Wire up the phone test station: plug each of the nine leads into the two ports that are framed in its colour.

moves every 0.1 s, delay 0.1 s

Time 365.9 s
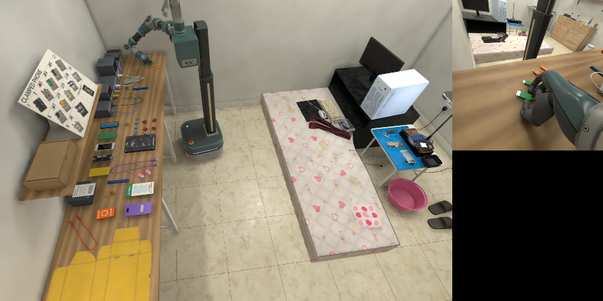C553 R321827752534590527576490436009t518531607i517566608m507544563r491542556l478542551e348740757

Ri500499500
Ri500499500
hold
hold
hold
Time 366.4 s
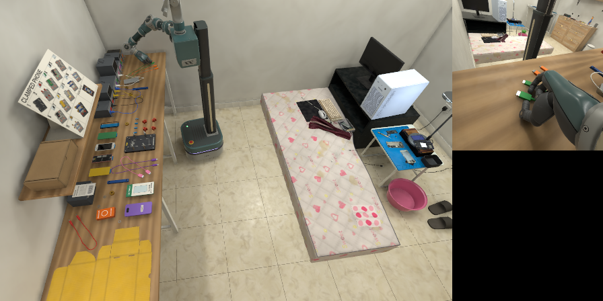C553 R321827752534590527576490436011t518530606i517566608m507544563r491542556l478542551e348740756

hold
R501500500501500501500
R501500500502499501500i500499500
hold
R501500499
hold
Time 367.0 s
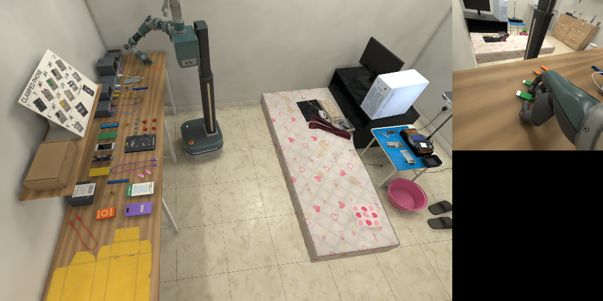C553 R321827753533590529577492437010t518530606i518565607m507544563r491542556l478542551e348740756

hold
hold
R502500500i500501500
R503500500
R502495500500501501500
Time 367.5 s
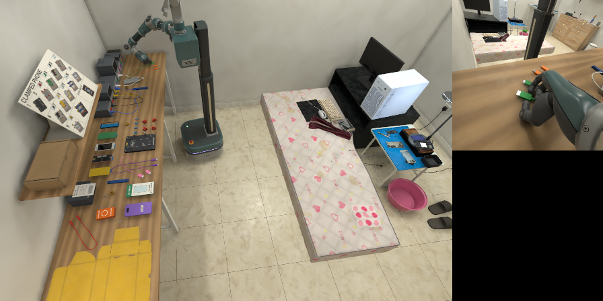C553 R321827753533590528577491437010t518530606i518566607m507544563r491542556l478542551e348740757

R500488499
R497483498t500499500m500500503r500499502l500499501
R495482497m500500506r499501504l500499504
R494485497501500501500m500500506r499499505l500499503
R495489497t500499500m500500506l501499505
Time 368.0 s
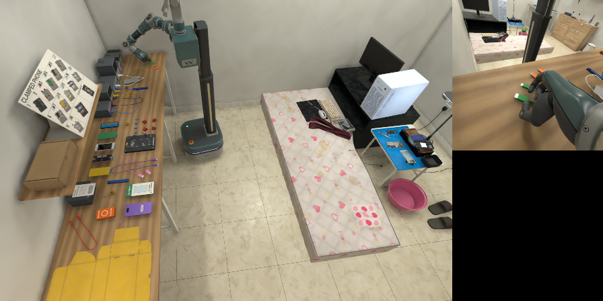C553 R319820752532590528577493436011t518529606i518566607m507544568r490541560l478540554e349737758

R498494498m500500505r500498504
Rl501499504
Rm500500502r500500502l500500502
Rr500500502l500500502
Rl500500501
Rt499499500r500500502
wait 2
R504504499
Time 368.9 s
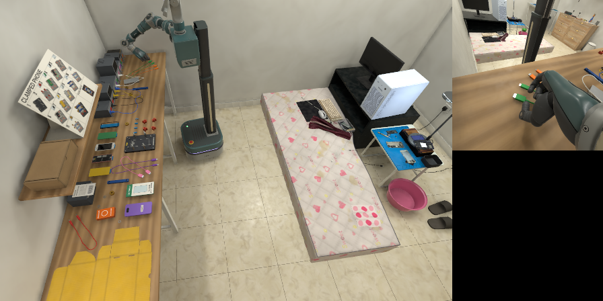C553 R318819752532590529577493436012t517528606i518566607m507544574r490540566l479539560e349736758

R508509499499501500500
R510514500
R509516501
R505515500
R503512499
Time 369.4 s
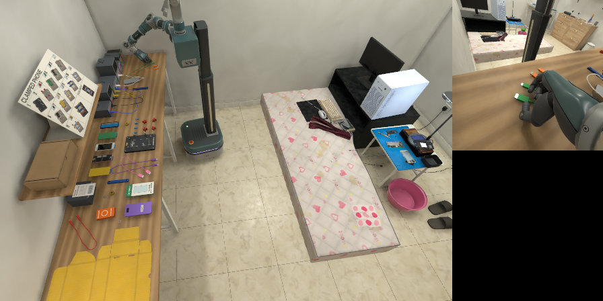C553 R321825752533590528576492435012t517528606i518566607m507544574r490540566l479539560e349739758

R502508499500500500500
R502504499
R502504500500500500500t500503501i500498501m500500501
Rt500505501i500496501
hold
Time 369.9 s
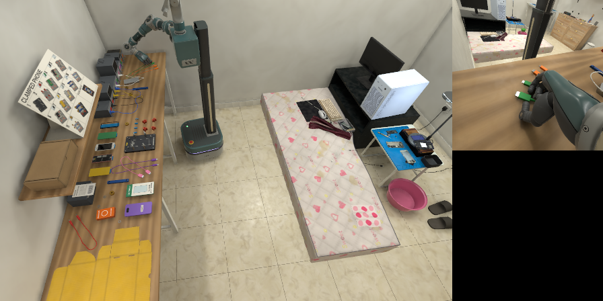C553 R321827752533590527576491435010t518530606i518565608m507544574r490540566l479539560e348740757

Ri500496500
Ri500496500
Rt499502500i500496501
Ri500496501
Rt500500499i500499500
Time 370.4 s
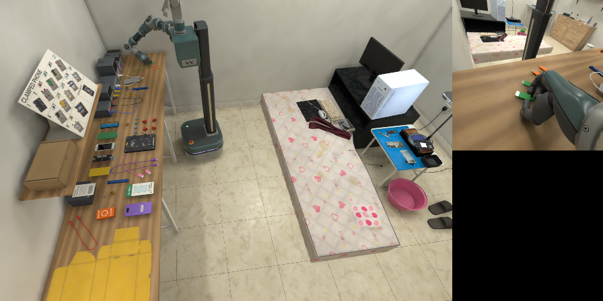C553 R321827752534590527576491435004t518533607i518561608m507544574r490540566l479539560e348740757

Rt501505497i501495497m500500497r500501498l500500498
Rt501511494i502490494r500500497
R502504500t501513493m500500497r500500497l501500497
Rt501514493i502488494m500500497r500500497
Rm500500497r500500497l501501498
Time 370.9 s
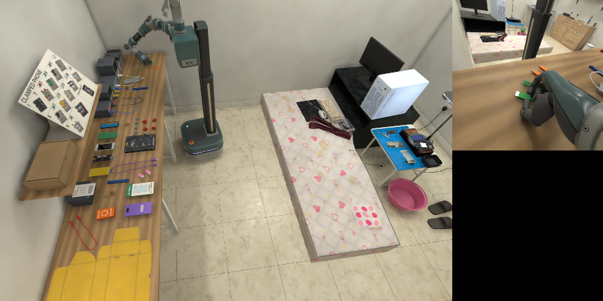C553 R321827752534590527576491435004t518533606i519560607m507544571r490540563l479539557e348740757

Rm500500497r500500497l501500498
Rm500500497r500500497l500500498
hold
R502501500t501517491i502484491m500500497r500501497l500500498
R502499500t501518491i502483491m500500497l500501498
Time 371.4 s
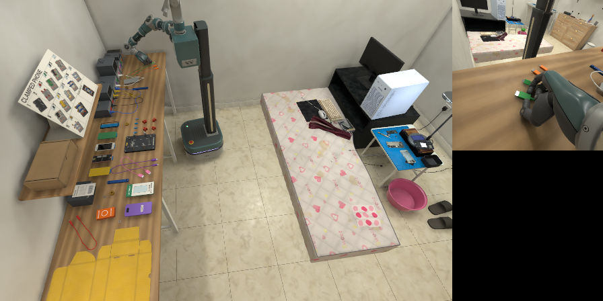C553 R321828752533590527576492435004t519534606i519560607m507544566r490540559l479540554e348740757

R501493499t501518490m500500497l500501498
R500484499i502483490m500501498r499501499
R496474494t502516491i502485491r499501499l500501499
R492465489t502512494i501489494m500501498r500501498l500501499
R485460480t501508496i501492496
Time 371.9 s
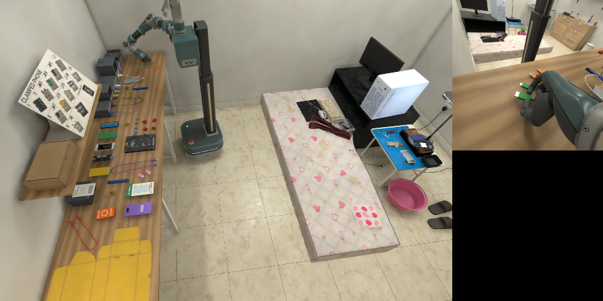C553 R319819750533590527576492435004t518533607i518560608m507545563r490541557l478541551e350736759

R478457472r500501499l500501499
R475455465r499502500
R475454463500499500500m500500501e482484482
R480453463500495500500
R485452464500490500500
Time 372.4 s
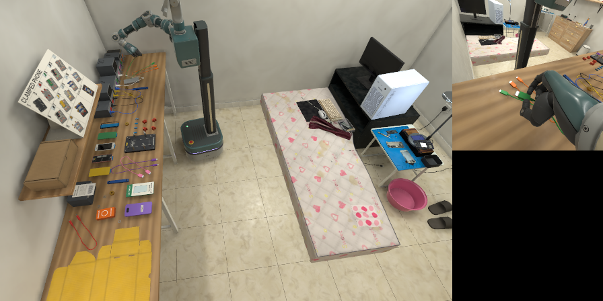C553 R306796734532590529578493437005t518533607i518560608m507545562r490543556l478542551e342729752

R490454466500482500500
R493456468500475500500t500510495i501491495e481454469
R495458470500469500500t500509496i501492496e482441462
R496458471500467501500e487441460
R501466472500466500500e493457467
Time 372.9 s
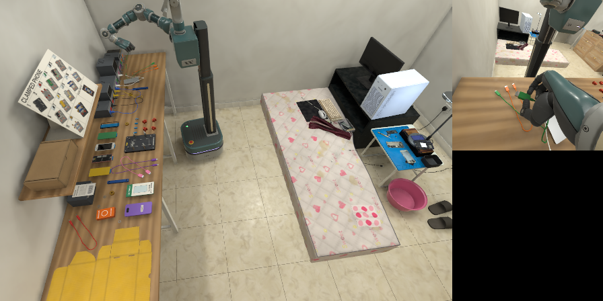C553 R300774718516591539597492477005t518533607i518560608m507545563r489543556l478542551e334707737

R506476474500465500500e497471476
R514491475500465500500e499483486
R522503475500465500500t501510495i502491495e500489491
R529515475500465500500t501512494i502490494
R533523476500465499500t501514493i502488493
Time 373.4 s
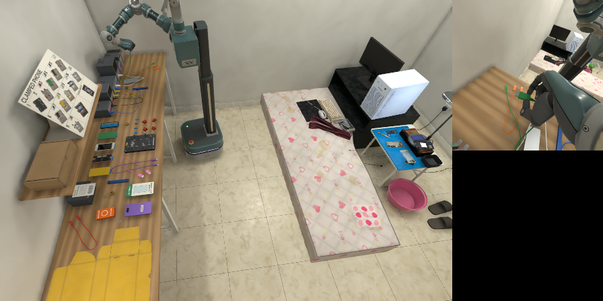C553 R308772704488591540589492544005t518533607i518560608m507545563r489543556l478542551e334696730

R532527477500465499500t502515492i503486492
R527529477500465500500t502517490i504485490
R517531478500465500500t502519489i504483489
R505532478499465500500e489508477
R493534479499465500500t501520488i504482489
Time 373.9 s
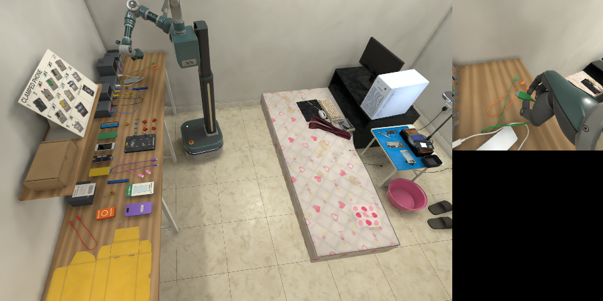C553 R316786694469591528552492585005t519533607i518560607m507545563r489543556l478542551e329699721

R483535480500465500500
R477536481500467500500e490522487
R473536480500469500500e491530494
R469537480499474500500e492540503
R463537481499480500500e493543502
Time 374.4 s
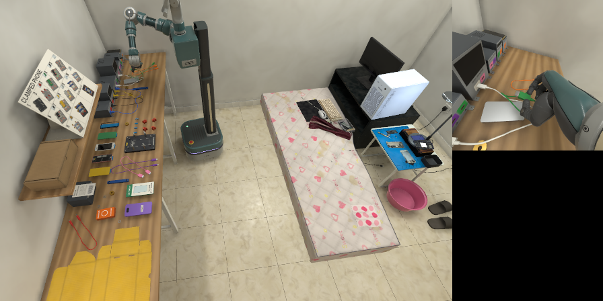C553 R303805682461592507498492600005t518533607i518560608m507545563r489543556l478542551e324712714

R460534484500488501500e495542501
R460529487
R467523491e497526492
R476514494
R487508498499500501500
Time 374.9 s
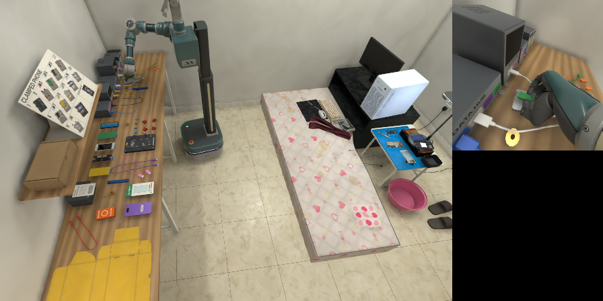C553 R285819677460592503487491599005t518533607i518560608m507545563r489543556l478542551e322728711

hold
Rt501515492i503486492r500500499
Rt500511495i502490495m500501499
Rt500509495i502491495m500500499
hold
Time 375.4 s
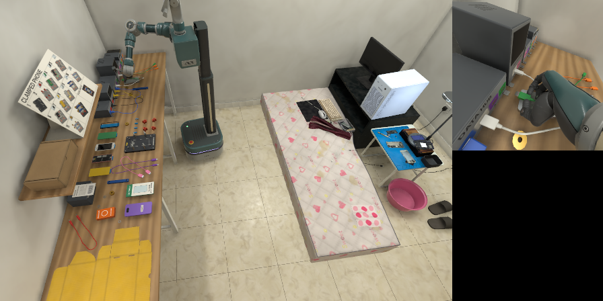C553 R284820677459591502487492599005t518533607i518560608m507545562r490543555l478542550e322728711

hold
hold
R495500498
R489501497500501501500e500509499
R485501497e501514502
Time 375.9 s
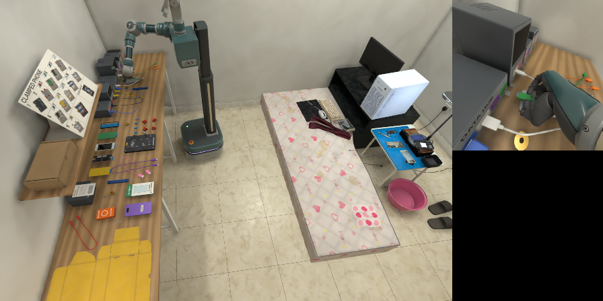C553 R281820676459591502487492599005t518533607i519560608m507545562r490543555l478542550e322729711

R487501498499501501500
R492500499
R498501499500500501500
hold
hold
